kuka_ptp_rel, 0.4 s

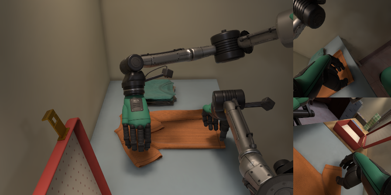R joints 61 35 -52 75 91 -82 -70, 538 -138 63, 2 -2 -100, -13 99 -2, 32, tips 15 24 124, 21 71 125, 4 71 125, -13 71 122, -28 74 110. L joints 70 14 -90 105 65 -50 -3, 305 -182 50, 0 -6 -100, 5 100 -6, 29, tips 15 -26 124, 21 -68 125, 4 -71 125, -12 -69 122, -28 -71 109. Torso joints 242. Base. Camera 498 539 630, 3 -85 -53, -100 0 -5

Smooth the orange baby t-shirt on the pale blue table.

R: PTP_REL {A1 -0.23, A2 -3.13, A3 -1.47, A4 -3.16, A5 -1.18, A6 0.04, A7 -2.31}
R: GRIP(30.3)
R: SET_thumb({thumb_x -0.1, thumb_y -0.4, thumb_z 0.0})
R: SET_index({index_x 0.0, index_y -1.3, index_z 0.0})
R: SET_middle({middle_x 0.0, middle_y -1.0, middle_z -0.3})
R: SET_ring({ring_x 0.0, ring_y -0.9, ring_z 0.0})
R: SET_little({little_x -0.1, little_y -1.1, little_z 0.0})
L: PTP_REL {A1 -1.67, A2 1.54, A3 -0.79, A4 -0.31, A5 -0.47, A6 2.28, A7 -1.81}
L: GRIP(25.4)
L: SET_thumb({thumb_x 0.0, thumb_y 3.0, thumb_z 0.9})
L: SET_middle({middle_x 0.0, middle_y 1.9, middle_z 0.0})
L: SET_little({little_x 0.0, little_y 1.2, little_z 0.0})
